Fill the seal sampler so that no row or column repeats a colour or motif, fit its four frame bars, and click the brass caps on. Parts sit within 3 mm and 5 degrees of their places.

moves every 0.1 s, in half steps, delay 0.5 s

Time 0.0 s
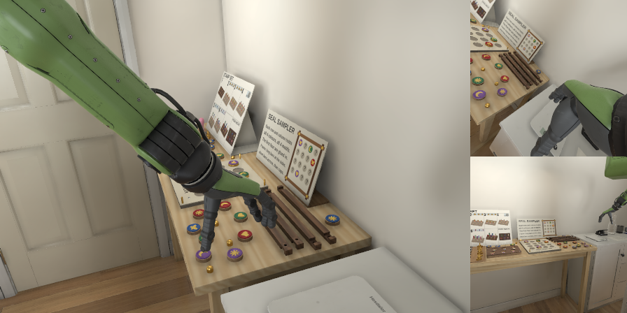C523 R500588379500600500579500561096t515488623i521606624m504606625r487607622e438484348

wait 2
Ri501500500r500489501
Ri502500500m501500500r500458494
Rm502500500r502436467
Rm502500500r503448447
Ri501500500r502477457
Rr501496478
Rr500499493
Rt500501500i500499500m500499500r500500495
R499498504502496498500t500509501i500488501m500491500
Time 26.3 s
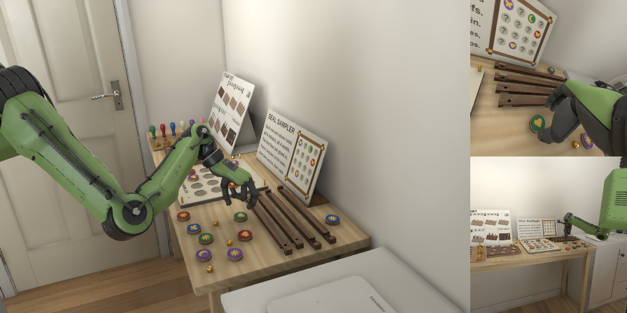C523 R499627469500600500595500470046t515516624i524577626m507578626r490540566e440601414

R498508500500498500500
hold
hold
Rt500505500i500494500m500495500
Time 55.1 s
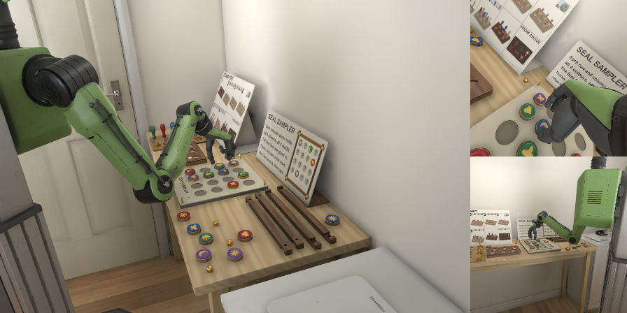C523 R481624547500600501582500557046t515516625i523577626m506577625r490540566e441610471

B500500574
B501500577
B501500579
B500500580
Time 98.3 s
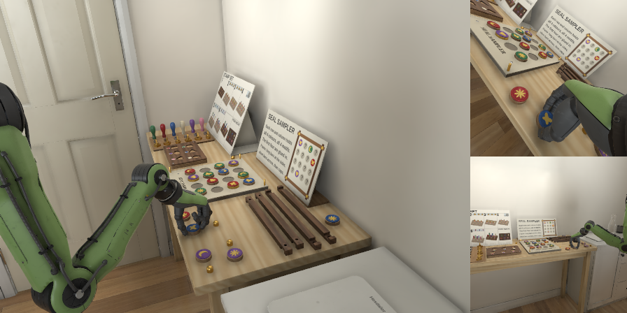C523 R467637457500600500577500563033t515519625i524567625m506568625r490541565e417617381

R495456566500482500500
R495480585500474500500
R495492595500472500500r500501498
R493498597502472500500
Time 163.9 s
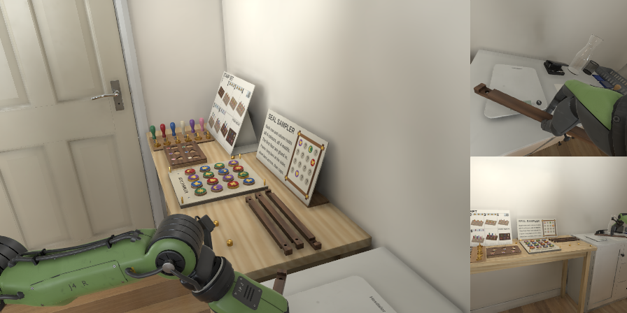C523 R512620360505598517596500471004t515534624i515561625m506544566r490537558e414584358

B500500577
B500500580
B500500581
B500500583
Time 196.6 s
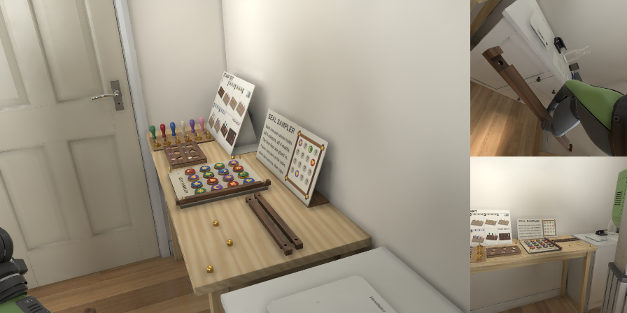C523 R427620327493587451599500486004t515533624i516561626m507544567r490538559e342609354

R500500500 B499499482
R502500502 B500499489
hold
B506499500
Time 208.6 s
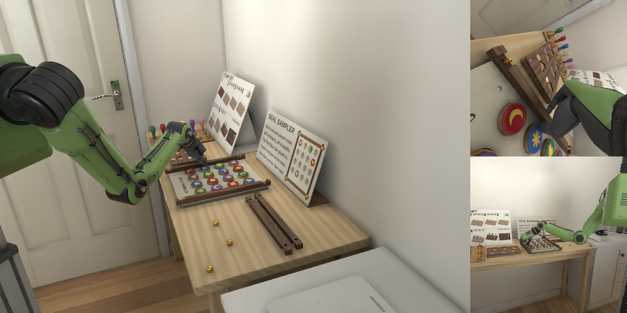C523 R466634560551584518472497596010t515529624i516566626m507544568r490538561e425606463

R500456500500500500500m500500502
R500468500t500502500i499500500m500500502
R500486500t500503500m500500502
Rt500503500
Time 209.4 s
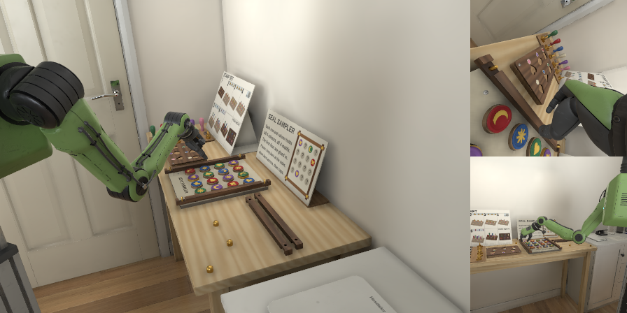C523 R466625560551584518471497596016t515524625i515567626m506543573r490540565e426605465

B472500490
B458500487
B448501483
B443501480
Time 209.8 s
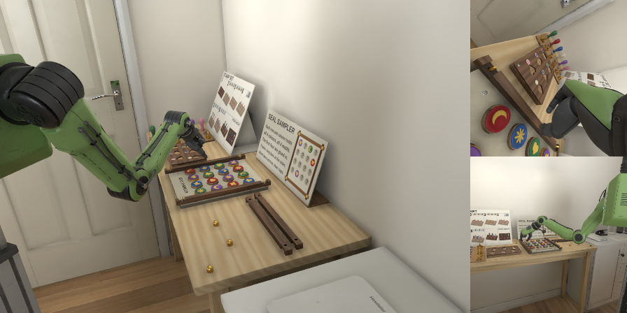C523 R466625559551584518472497596014t516526625i515567626m506543574r490540565e425605464

B443501481
B448500482
B456500484
B468500487
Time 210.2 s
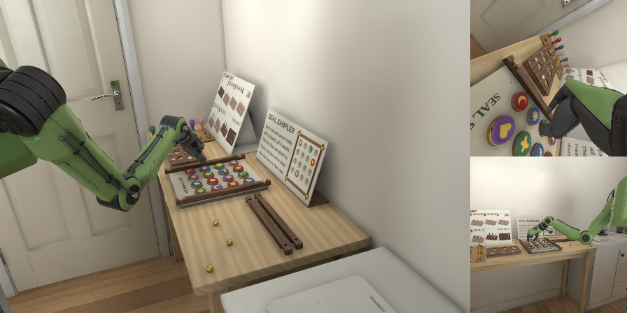C523 R466624539552584515476497597014t516526625i515567626m506543574r490540565e420605446

B482500492
hold
hold
hold
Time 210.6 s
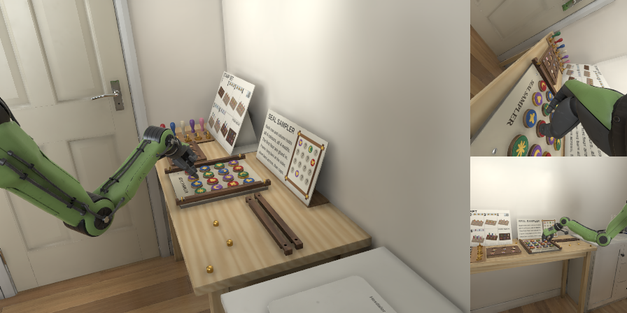C523 R462624513552584513481497598014t516526625i515567626m506543574r490540565e412605423

hold
hold
hold
hold
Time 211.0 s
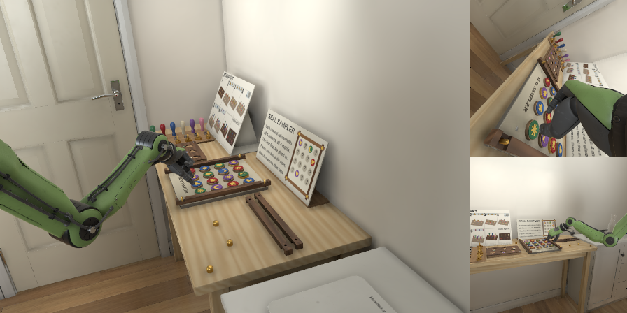C523 R461625508552584512483497598014t516526625i515567626m506543574r490540565e410605418

R513500493499506504500
R529498482499514506500
R541498473500520510500
R550500467498526513500
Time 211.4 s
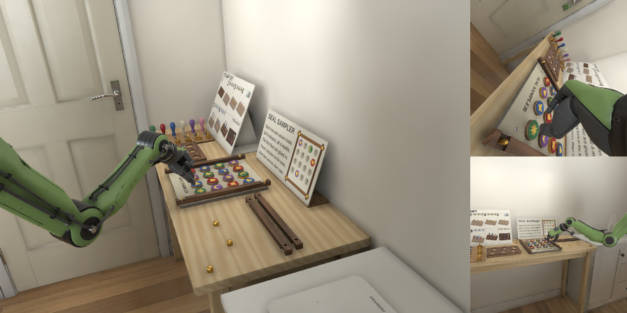C523 R461624508553584512483497598014t516526625i515567626m506543574r490540565e410605418

R556498466499530515500
R556498464501532514500
R556498464501532514500
R554498464501532514500
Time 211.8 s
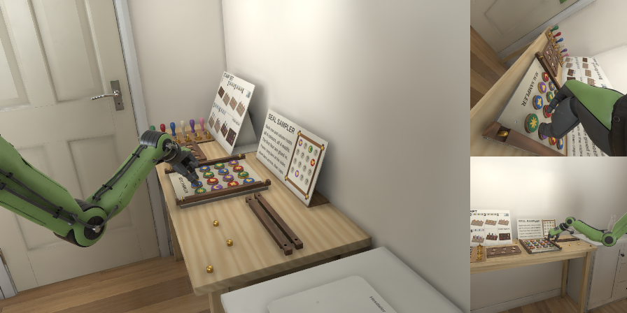C523 R467624504549587507492497600014t516526625i515567626m506543574r490540565e414604417

R552498467502532512500
R552498467502532512500
R552498467504532511500
R550498467504532511500
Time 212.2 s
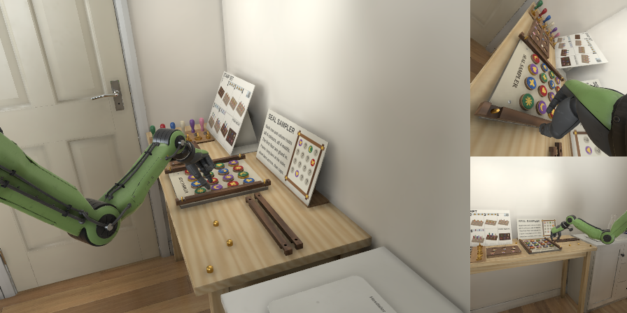C523 R478624496540592496516497599014t516526625i515567626m506543574r490540565e423602414

R548498468504532509500
R548498468506532509500
R548500468506532509500
R547498468506532509500
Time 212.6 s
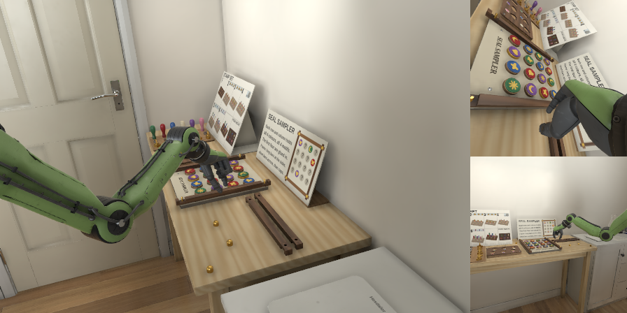C523 R489624489529595490540498592014t516526625i515567626m506543574r490540565e431599412

R547498468506532509500
R547498468508532509500
R547500468507532507500
R545498468509532506500
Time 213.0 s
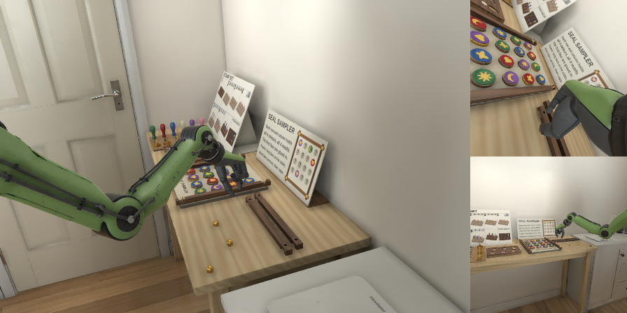C523 R500624482518598488561498579014t516526625i515567626m506543574r490540565e438596409

R546498466509534506500
R544498466509532506500
R544498466509530504500
R543500469509530504500
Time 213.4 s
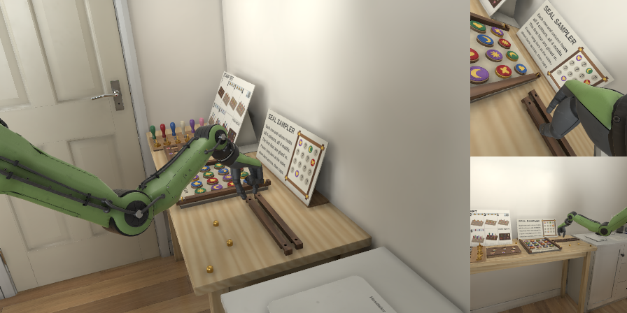C523 R509624476509599490579499562014t516526625i515567626m506543574r490540565e444593407

R536500474509526504500
R527500480507518503500
R514504487
R505510495
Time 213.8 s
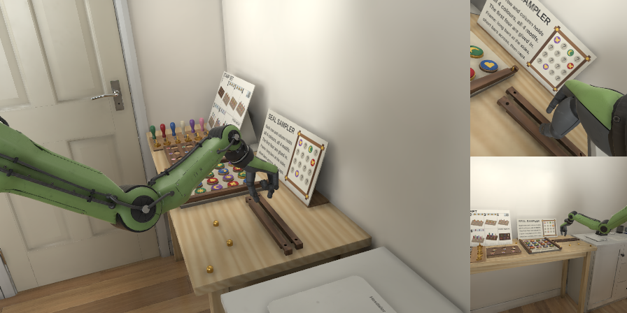C523 R519624469502600495591500540014t516526625i515567626m506543574r490540565e449589405

R500514498500500500500
R498510500
R498506500
hold
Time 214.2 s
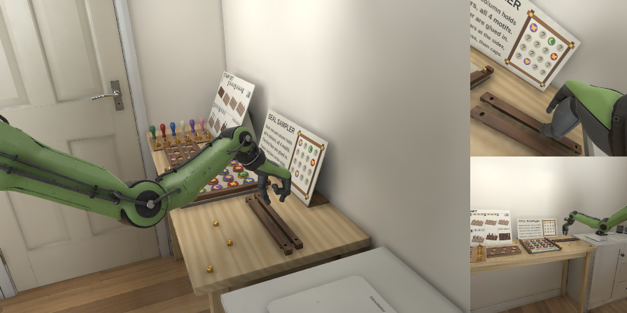C523 R525624465500600500596500527014t516526625i515567626m506543574r490540565e452587404

R500502500
hold
hold
hold
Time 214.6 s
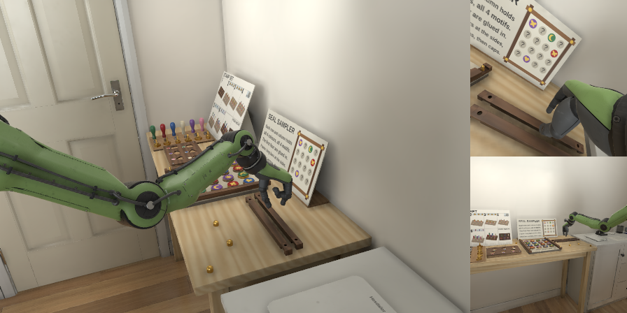C523 R525627465500600500596500527014t516526625i515567626m506543574r490540565e451587404

R498520500500498500500
R498540502500496500500
R498548502500494500500
R500540500
R500522500
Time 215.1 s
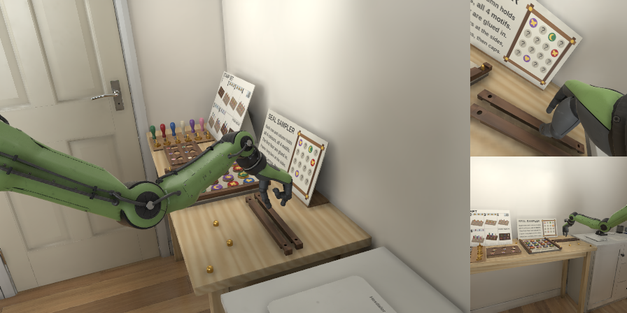C523 R525627465500600500596500527014t516526625i515567626m506543574r490540565e451587404

R500506500t499500500
hold
hold
Rt500506500i501493500
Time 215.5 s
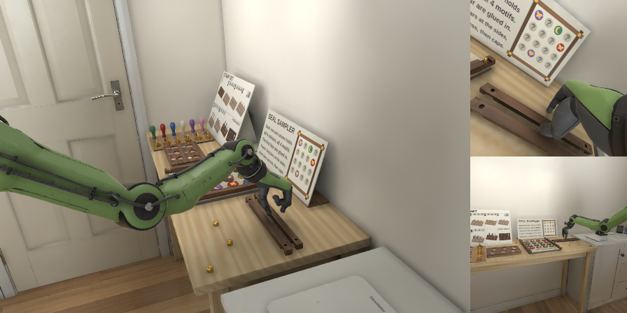C523 R525635465500600500595500530013t516527625i515567626m506543574r490540565e450589404

hold
Ri500493500
Rt500503500i500493500
Rt501506498i501492498
Rt501513496i502487495m500500497r500501498
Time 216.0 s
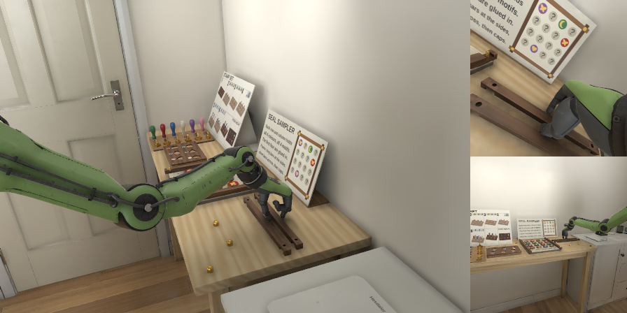C523 R525637465500600500595500530013t515527625i515567626m506543574r490540565e450589404

Rt502519493i503483492r500500497
Ri503484493m500500497
Rt501519494i503482494m500500497r500500497
Rm500500497r500500497
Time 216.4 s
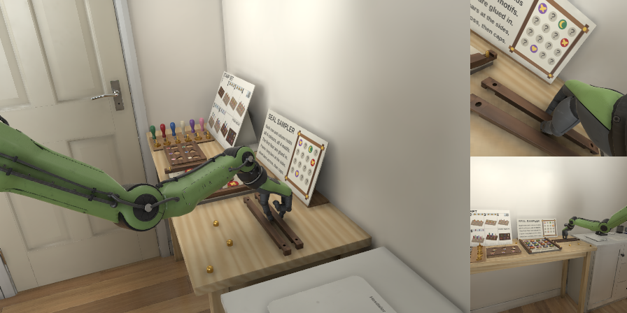C523 R525637465500600500595500530006t515531625i515560627m506543574r490540565e450589404

Rm500500497
Rt502518494i503482493m500500497r500500497
hold
Rm500500497r500501497
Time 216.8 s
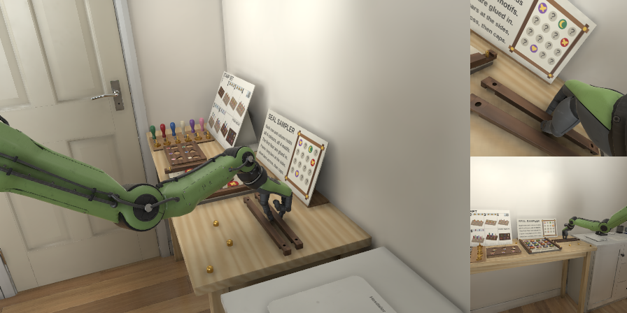C523 R525637465500600500595500530004t515532624i516560625m506543571r490540563e450589404

hold
Rm500500497
Rm500501498r500501499
R498498502
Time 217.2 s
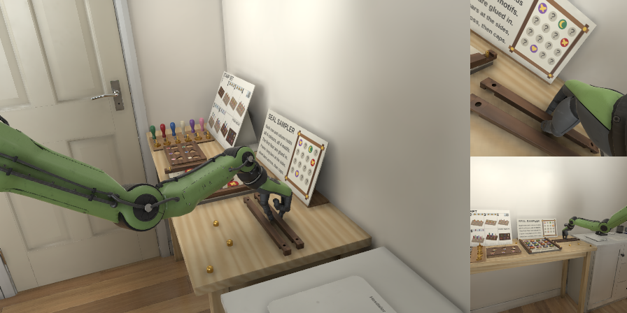C523 R525637465500600500595500530004t515532624i516559626m506544567r490540559e450589404

hold
Rr500501499
R500500500r500498501
hold
hold
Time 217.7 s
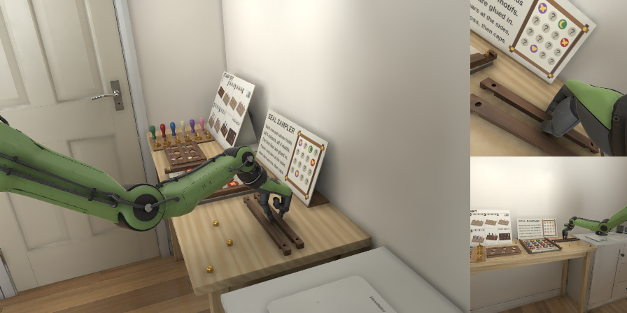C523 R525637465500600500595500530005t515532624i516560626m506545563r490542556e450589404

Rr500498501
hold
Rr500498501
hold
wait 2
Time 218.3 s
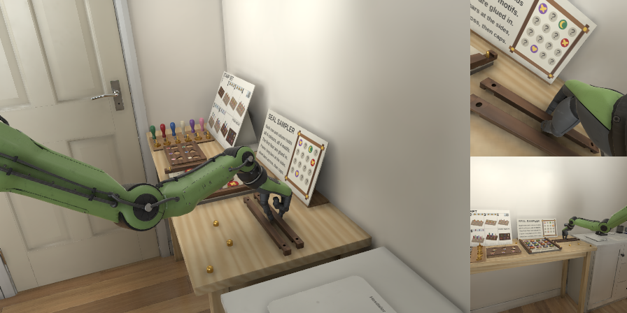C523 R525637466500600500595500530005t515532624i516560626m506545563r490538558e450589404

hold
R500482500
R500462500500502500500
R500444500500504500500
R498438500500504500500
R500444500500504500500
R500458500
R500476500
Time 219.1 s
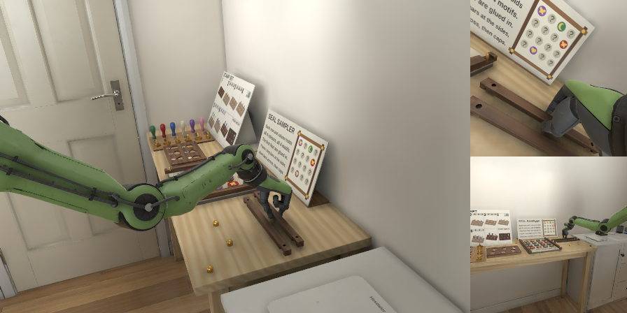C523 R525633466500600500596500529005t515532624i516560626m506545563r490538558e450588404

hold
hold
B500500501
B504500509
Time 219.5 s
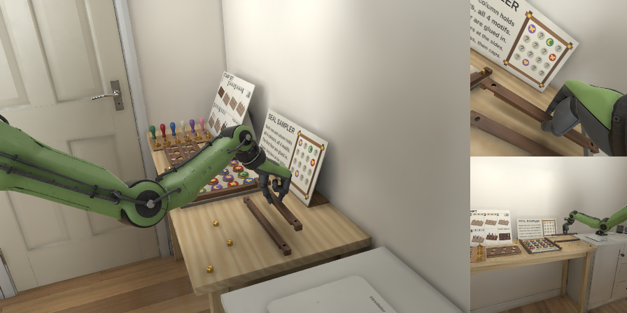C523 R525621465500600500596500527005t515532624i516560626m506545563r490538558e452586404

B510500522
R499502504 B517501538
R500502508 B523501552
R497502507 B528502562
B531502569
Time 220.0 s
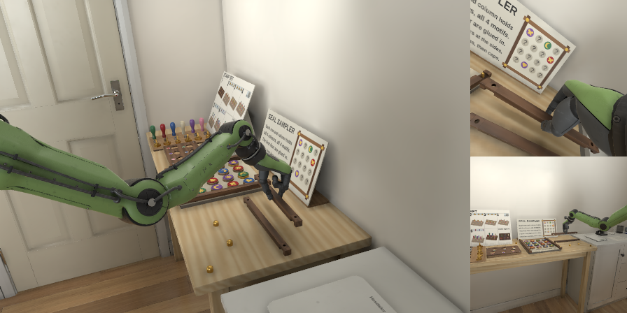C523 R525620466500600500596500527005t515532624i516560626m506545563r490538558e452586406

B533502571
B532502569
B529502565
B526502556
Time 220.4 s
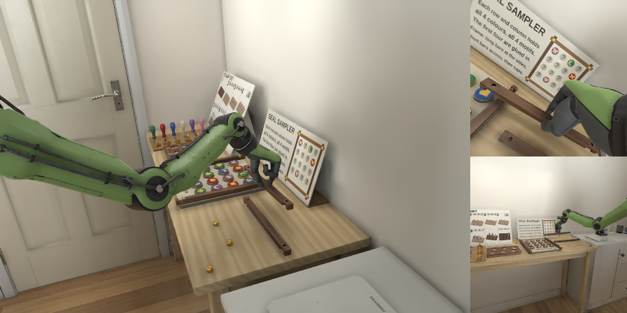C523 R517620495500600500592500539005t515532624i516560626m506545563r490538558e452586430

B521501544
B514501529
R501498496 B506501514
R503496495
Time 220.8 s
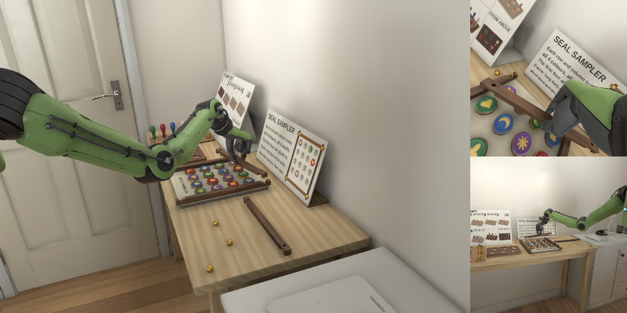C523 R494621541500600500582500557005t515532624i516560626m506545563r490538558e445586463

R503496495
hold
hold
hold
